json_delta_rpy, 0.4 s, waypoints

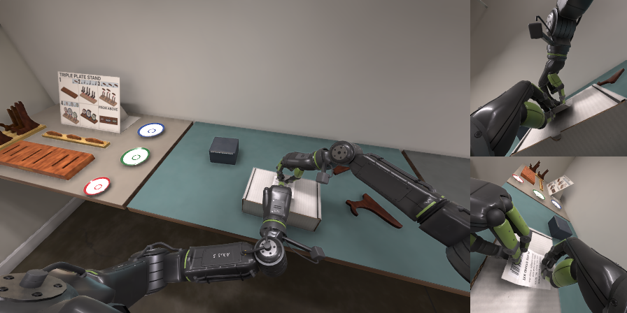R 579 0 97, 4 16 -99, 30 94 16, 7, tips 15 36 124, 24 59 126, 6 58 126, -10 40 66, -22 39 59. L 497 1 110, 76 3 -64, -64 -6 -76, 0, tips 15 -40 124, 24 -50 125, 6 -52 125, -10 -42 56, -22 -42 51. Base. Camera 101 26 591, 71 24 -66, 32 -95 0

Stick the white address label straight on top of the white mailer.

{"right": {"position": {"x": -0.5, "y": -0.1, "z": -8.6}, "rotation": {"roll": -0.1, "pitch": 0.2, "yaw": 0.1}, "grip": 0.09, "thumb": {"thumb_x": 0.2, "thumb_y": -1.8, "thumb_z": 0.9}, "index": {"index_x": 0.0, "index_y": 0.2, "index_z": 0.0}, "ring": {"ring_x": 0.0, "ring_y": 0.0, "ring_z": 0.8}, "little": {"little_x": 0.2, "little_y": 0.1, "little_z": 0.0}}, "left": {"position": {"x": 0.9, "y": -0.7, "z": 0.1}, "thumb": {"thumb_x": 3.1, "thumb_y": -12.0, "thumb_z": -5.0}, "index": {"index_x": -2.6, "index_y": 6.3, "index_z": -2.1}, "middle": {"middle_x": -0.6, "middle_y": 5.4, "middle_z": -2.7}, "ring": {"ring_x": 0.0, "ring_y": -1.0, "ring_z": -1.0}, "little": {"little_x": 0.7, "little_y": 0.9, "little_z": 0.7}}, "base": {"forward": 0.0, "left": -0.1, "turn_left": 0.0}}
